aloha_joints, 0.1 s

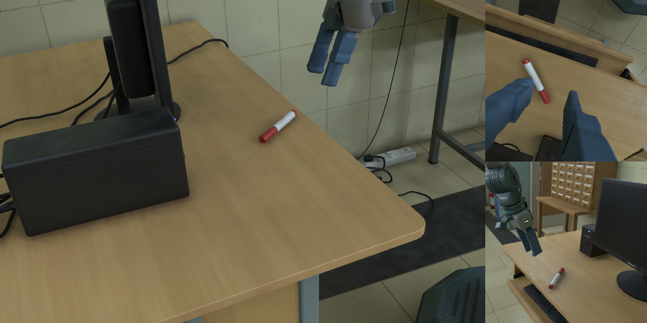R joints -16 35 131 -68 -9 35, 477 164 876, 25 22 -94, -76 65 -5, 44. Torso joints 227. Camera 168 1104 1312, 41 -74 -53, -89 -44 -7
[-0.277, 0.608, 2.280, -1.183, -0.157, 0.612, 0.49, 0.227]

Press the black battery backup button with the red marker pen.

[-0.186, 0.677, 2.209, -1.434, -0.283, 0.649, 0.44, 0.227]
